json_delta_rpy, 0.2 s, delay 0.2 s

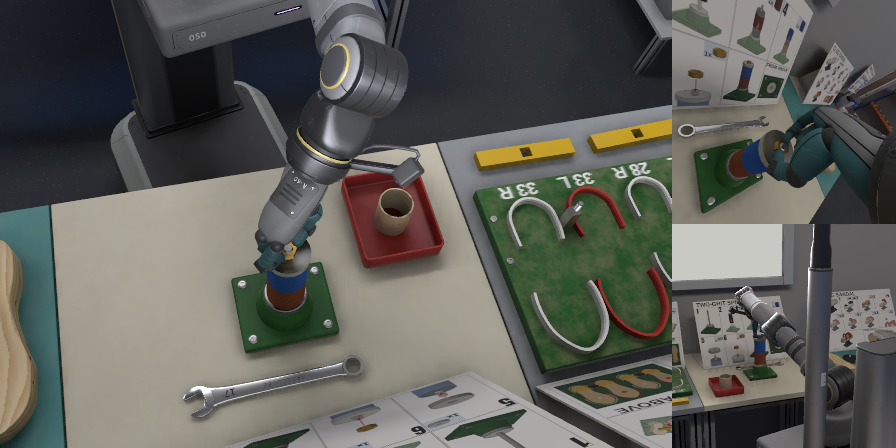R 653 -105 161, 0 0 -100, 38 -93 0, 7, tips 15 25 91, 15 52 92, 6 37 53. Camera 941 -248 824, -39 27 -88, 43 90 9

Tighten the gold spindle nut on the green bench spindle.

{"arm": {"grip": 0.19, "thumb": {"thumb_x": -1.1, "thumb_y": -3.3, "thumb_z": 0.1}, "index": {"index_x": -0.7, "index_y": 4.6, "index_z": -0.2}, "middle": {"middle_x": 0.0, "middle_y": -0.5, "middle_z": 2.1}}}
